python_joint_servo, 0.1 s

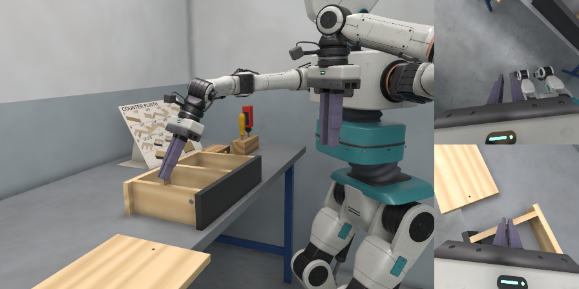R joints 88 1 -89 51 -110 66 -141, 693 22 131, 48 13 -87, 26 -97 0, 6. L joints 108 67 -81 120 -71 108 -123, 353 292 248, 0 0 -100, 0 -100 0, 18. Torso joints 320. Base. Camera 833 969 420, -29 -93 -21, -95 31 -3
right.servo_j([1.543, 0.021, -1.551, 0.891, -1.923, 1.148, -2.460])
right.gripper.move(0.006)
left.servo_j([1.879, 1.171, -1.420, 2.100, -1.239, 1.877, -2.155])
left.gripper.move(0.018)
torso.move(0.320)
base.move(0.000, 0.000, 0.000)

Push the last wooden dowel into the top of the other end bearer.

right.servo_j([1.533, 0.017, -1.556, 0.884, -1.927, 1.138, -2.461])
right.gripper.move(0.000)
left.servo_j([1.878, 1.170, -1.421, 2.098, -1.239, 1.877, -2.156])
